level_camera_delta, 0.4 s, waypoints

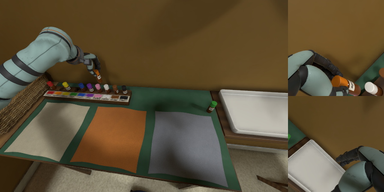R 419 211 129, 0 100 0, 19 0 98, 81, tips 13 -10 103, 18 89 104, 3 90 105. L -232 314 422, 0 100 3, -16 3 -99, 15, tips 13 -25 104, 17 -52 105, 4 -52 105. Base. Head 12 34. Camera 469, -4 76 65, 100 5 0

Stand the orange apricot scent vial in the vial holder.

R500500500 L341500520501490501486t500486496i500509497m500506497 B500500500
